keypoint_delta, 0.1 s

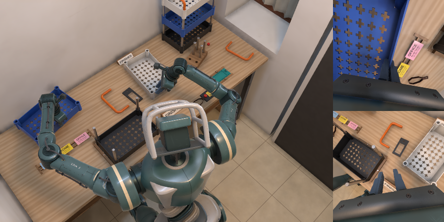R -29 1403 1048, -49 87 2, 4 0 100, 27. L -520 1500 898, 1 100 0, 79 0 -61, 3. Base. Camera 2317, 1 84 55, 100 -1 0

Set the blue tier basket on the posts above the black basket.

R500500500 L517448496497500502505500497 B500500500
